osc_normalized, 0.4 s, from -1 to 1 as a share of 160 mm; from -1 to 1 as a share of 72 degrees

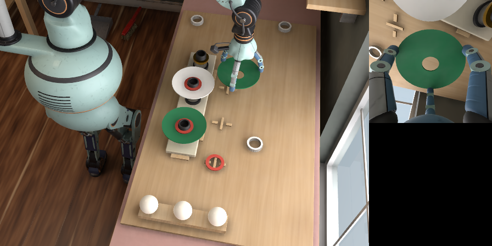R -18 -576 143, -1 -1 -100, 99 -14 0, 136, tips 0 -77 148, 67 37 148, -64 37 149. Base. Camera -1001 -625 1187, 57 14 -81, 23 -97 -1

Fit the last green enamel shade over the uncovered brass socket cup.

[0.345, 0.519, 0.081, 0.000, 0.001, -0.157, -0.70, 0.000, 0.000, 0.000, 0.000, 0.000, 0.000, 0.000, 0.000, 0.000, 0.000, 0.000, 0.000]
